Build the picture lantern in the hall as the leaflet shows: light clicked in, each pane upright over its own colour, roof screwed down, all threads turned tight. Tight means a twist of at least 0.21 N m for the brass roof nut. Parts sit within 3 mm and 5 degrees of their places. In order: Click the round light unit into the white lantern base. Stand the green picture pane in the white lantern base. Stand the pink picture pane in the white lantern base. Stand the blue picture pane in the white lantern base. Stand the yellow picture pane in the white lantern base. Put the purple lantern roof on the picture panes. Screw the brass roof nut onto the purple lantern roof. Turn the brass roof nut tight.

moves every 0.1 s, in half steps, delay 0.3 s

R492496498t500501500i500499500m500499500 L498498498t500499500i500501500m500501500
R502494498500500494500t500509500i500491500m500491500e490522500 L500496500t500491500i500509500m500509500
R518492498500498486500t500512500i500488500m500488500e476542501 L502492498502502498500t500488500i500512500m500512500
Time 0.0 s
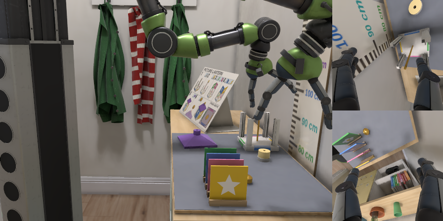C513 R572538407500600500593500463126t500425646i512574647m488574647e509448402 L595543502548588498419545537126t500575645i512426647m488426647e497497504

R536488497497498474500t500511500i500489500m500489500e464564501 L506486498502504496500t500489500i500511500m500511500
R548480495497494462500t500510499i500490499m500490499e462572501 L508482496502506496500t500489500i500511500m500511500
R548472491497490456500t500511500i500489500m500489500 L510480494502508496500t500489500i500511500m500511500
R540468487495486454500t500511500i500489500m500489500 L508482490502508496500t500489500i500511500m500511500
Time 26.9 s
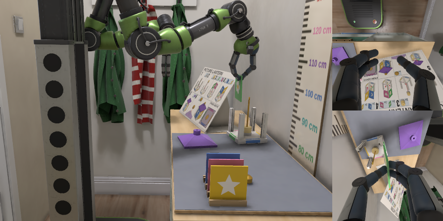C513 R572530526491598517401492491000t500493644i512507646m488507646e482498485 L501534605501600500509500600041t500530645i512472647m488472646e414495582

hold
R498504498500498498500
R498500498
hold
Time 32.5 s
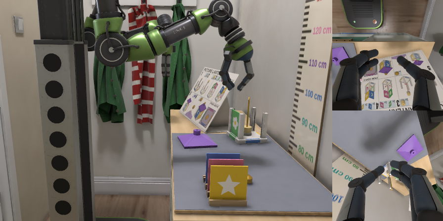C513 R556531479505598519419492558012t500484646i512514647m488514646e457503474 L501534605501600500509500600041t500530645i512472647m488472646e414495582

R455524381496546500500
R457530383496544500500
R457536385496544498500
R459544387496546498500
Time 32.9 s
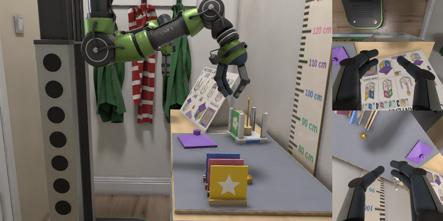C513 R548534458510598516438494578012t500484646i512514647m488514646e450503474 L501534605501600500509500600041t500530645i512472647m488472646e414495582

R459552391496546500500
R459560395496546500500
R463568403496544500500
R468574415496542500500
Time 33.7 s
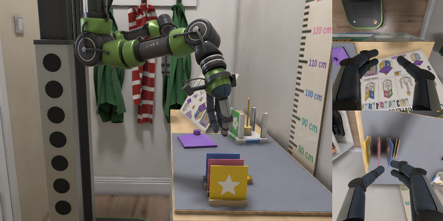C513 R536554423517598506486496599012t500484646i512514647m488514646e448503476 L501534605501600500509500600041t500530645i512472647m488472646e414495582

R496528496498510500500
hold
hold
hold
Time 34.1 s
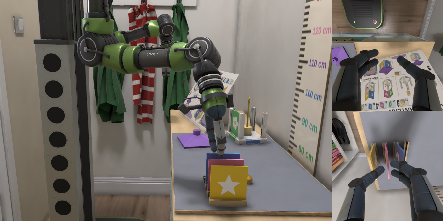C513 R535562419517598503498497600012t500484646i512514647m488514646e449503476 L501534605501600500509500600041t500530645i512472647m488472646e414495582

hold
hold
hold
R500500502
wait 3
R500516502
R500532502
R500538502
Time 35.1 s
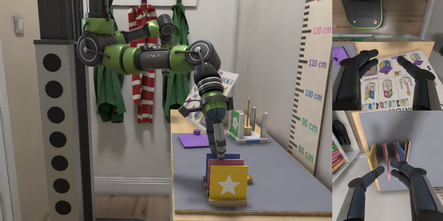C513 R535563419517598503499498600012t500484646i512514647m488514646e449503476 L501534605501600500509500600041t500530645i512472647m488472646e414495582

R500530500
R500518500
hold
hold
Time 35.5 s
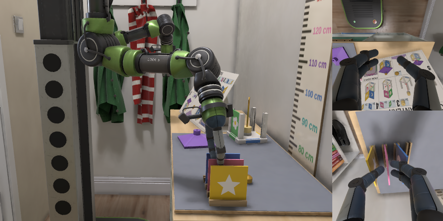C513 R535569419517598503499498600012t500484646i512514647m488514646e449503476 L501534605501600500509500600041t500530645i512472647m488472646e414495582

hold
Rt500505500i500496500m500496500
Rt500506500i500495500m500495500
Rt500506500i500495500
Rt500506500i500495500m500495500
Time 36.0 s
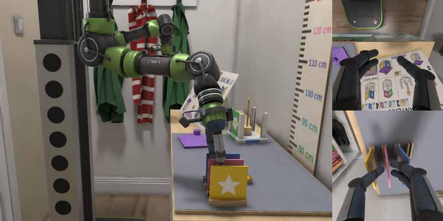C513 R535570419517598503499498600011t500485646i512513647m488513646e449503476 L501534605501600500509500600041t500530645i512472647m488472646e414495582

R498496502t500505500i500495500m500495500
R498478502t500502499i500499500m500499500
R498458504t500511494i500492496m500492496
R500430504500498500500t500520488i500485492m500485492
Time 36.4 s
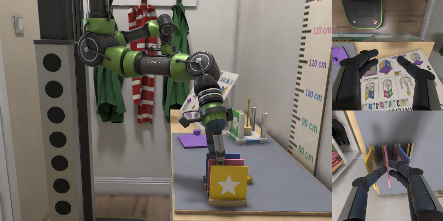C513 R535570419517598503499498600001t500491647i512509647m488509647e449503476 L501534605501600500509500600041t500530645i512472647m488472646e414495582

R502412508500492500500t500526484i500480489m500480489
R510394518502488500500t500524485
R519384532502486500500i500480490
R529382547502486500500
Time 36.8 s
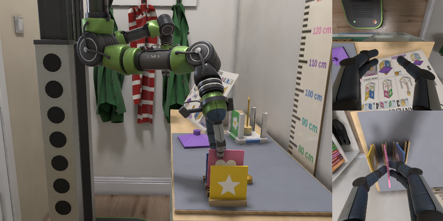C513 R535559420518598503497498600000t500493645i512508646m488508646e448503476 L501534605501600500509500600041t500530645i512472647m488472646e414495582

R536388561502488500500t500523486
R542398575502488500500
R544408585502488500500
R548420595502488500500
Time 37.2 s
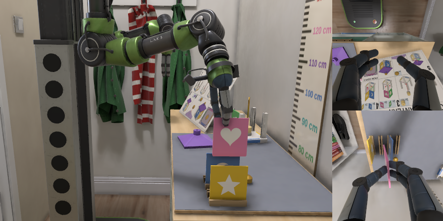C513 R540540427517598505489497599000t500493645i512508646m488508646e451503475 L501534605501600500509500600041t500530645i512472647m488472646e414495582

R549430603504490500500
R551440609504492500500
R551448613504492500500
R549456617502492500500
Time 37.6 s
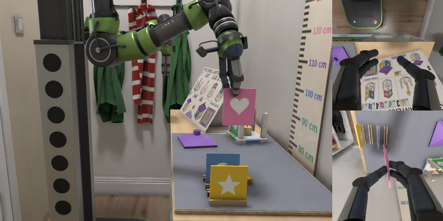C513 R548525443517598506482497598000t500493645i512508646m488508646e458503473 L501534605501600500509500600041t500530645i512472647m488472646e414495582

R549464621502494500500
R545470623502494500500
R543476625
R541482625504496500500
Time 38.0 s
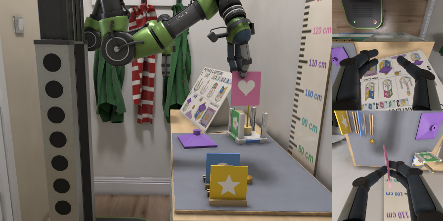C513 R557517463517598508478496597000t500493645i512508646m488508646e468502474 L501534605501600500509500600041t500530645i512472647m488472646e414495582

R541488627
R537494627
R535500627
R531506627502500500500
